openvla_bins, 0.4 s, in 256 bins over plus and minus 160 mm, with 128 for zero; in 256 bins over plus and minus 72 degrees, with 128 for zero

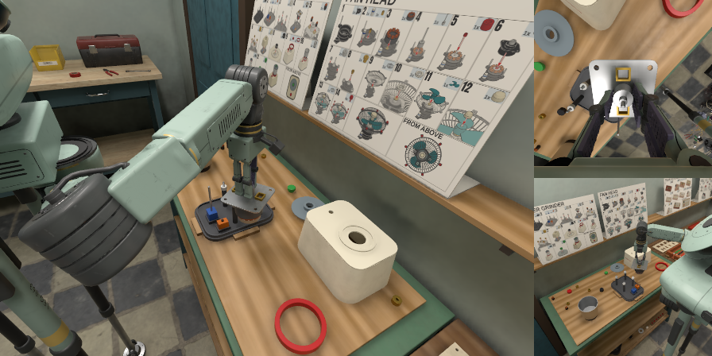R -47 19 661, -3 82 57, -43 51 -75, 31. Base. Camera 615, 3 -81 -58

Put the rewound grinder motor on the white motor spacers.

110 72 180 127 169 158 47 128 128 128
